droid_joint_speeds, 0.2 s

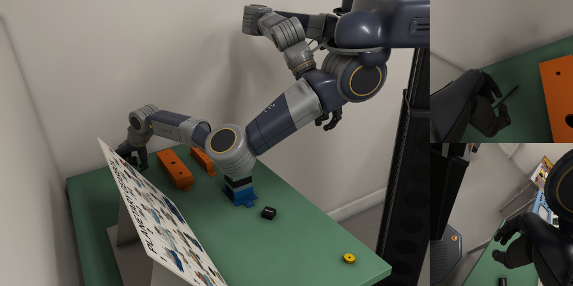R joints -9 99 -85 105 120 -61 -35, 137 135 220, 0 0 -100, -82 58 0, 15, tips 15 32 125, 24 61 126, 7 62 125, -9 40 66, -21 39 59. L joints 27 65 -69 51 58 -52 -1, 692 179 38, -1 0 -100, -94 34 1, 5, tips 18 -32 106, 18 -61 108, 6 -43 74, -10 -40 66, -21 -39 60. Torso joints 555. Base. Camera 101 955 607, 34 -82 -47, -94 -33 -9

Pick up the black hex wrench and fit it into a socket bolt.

[0.00, 0.00, 0.00, 0.00, 0.00, 0.00, 0.00, 0.84, 0.000, 0.000, 0.000, 0.000, 0.000, 0.000, 0.000, 0.000, 0.000, 0.000, 0.000, 0.000, 0.000, 0.000, 0.000, -0.27, 0.05, 0.07, -0.67, -0.24, 0.26, 0.42, 0.94, 0.000, 0.000, 0.000, 0.000, 0.000, 0.000, 0.000, 0.000, 0.000, 0.000, 0.000, 0.000, 0.000, 0.000, 0.000, 0.000, 0.000, 0.000, 0.00]
